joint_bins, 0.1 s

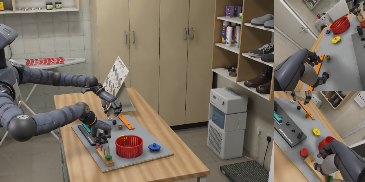R joints 88 69 -96 119 69 -49 27, 504 -239 77, 0 0 -100, 87 50 0, 9, tips 15 29 124, 15 64 125, 6 44 74, -10 40 66, -22 39 59. L joints 61 44 -65 101 63 -46 10, 597 92 77, 19 -18 -96, -68 68 -26, 45, tips 15 -17 124, 21 -77 126, 4 -77 125, -12 -78 122, -27 -80 109. Torso joints 676. Base. Camera 399 -1708 828, 18 93 -32, 98 -19 -1

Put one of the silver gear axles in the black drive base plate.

125 128 127 126 128 132 127 25 128 128 128 128 128 128 128 128 128 128 128 128 128 128 128 128 128 128 128 128 128 128 120 128 128 128 128 128 128 128 128 128 128 128 128 128 128 128 128 128 128 128
